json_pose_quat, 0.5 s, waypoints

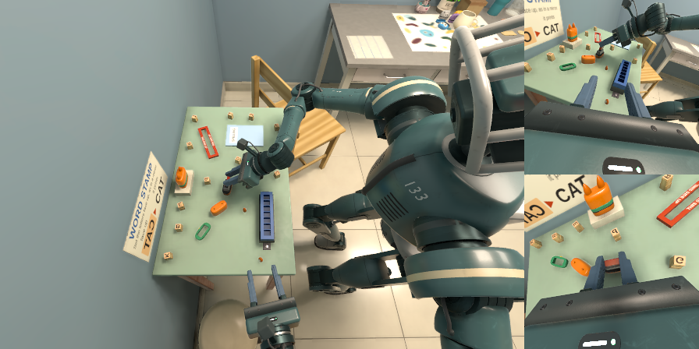R 536 -93 64, 76 3 -65, -6 -99 -12, 25. L 414 201 128, 24 -93 -28, -97 -25 1, 49. Base. Camera 429 281 744, 0 -50 -86, -100 -4 3
{"right": {"position": [0.536, -0.093, 0.064], "rotation": [0.040, -0.907, 0.054, -0.415], "gripper": 0.025}, "left": {"position": [0.414, 0.201, 0.128], "rotation": [0.369, 0.635, -0.486, 0.473], "gripper": 0.049}, "base": [0.000, 0.000, 0.000]}

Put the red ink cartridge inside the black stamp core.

{"right": {"position": [0.542, -0.090, 0.054], "rotation": [-0.006, -0.944, 0.040, -0.327], "gripper": 0.000}}
